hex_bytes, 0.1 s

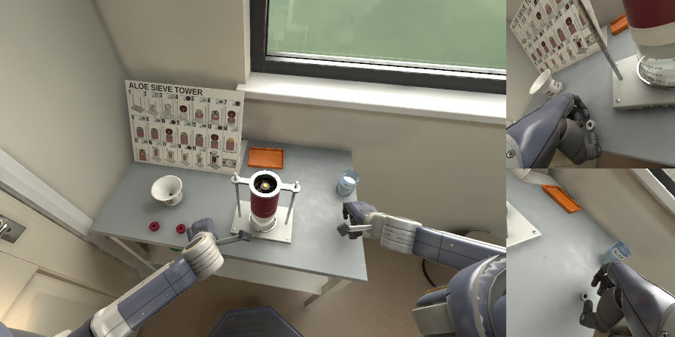R 294 663 297, -1 100 0, 0 0 100, 15, tips 17 26 107, 17 69 108, 6 44 74, -10 40 66, -22 39 60. L -129 687 257, 0 100 0, 34 0 -94, 16, tips 17 -25 106, 17 -69 108, 6 -44 74, -10 -40 66, -22 -39 59. Base. Head -5 52. Camera 683, 0 78 62, 100 0 0

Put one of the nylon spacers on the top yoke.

800800800800800800D77800800800800800800800800800800800800800800800800800800800800800E0A8007BF8008008417FE800800800800800800800800800800800800800800
